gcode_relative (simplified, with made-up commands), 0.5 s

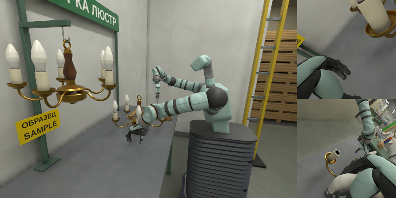R 469 61 251, 0 0 -100, -16 99 0, 29, tips 13 17 104, 20 58 105, 6 59 105. L 498 483 86, 0 0 -100, -100 0 0, 45, tips 12 -10 104, 20 -68 105, 6 -68 105. Base. Camera 248 1170 498, 25 -94 -24, -97 -26 2

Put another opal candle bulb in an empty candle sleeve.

T1 G91 G1 X-45.5 Y94.3 Z-0.4 A-0.1 B0.1 C19.5 S12.9
T1 M100 (thumb) 0.8 3.3 -1.1
T1 M100 (index) -0.7 -3.0 -1.0
T1 M100 (middle) -1.0 -2.0 -0.4
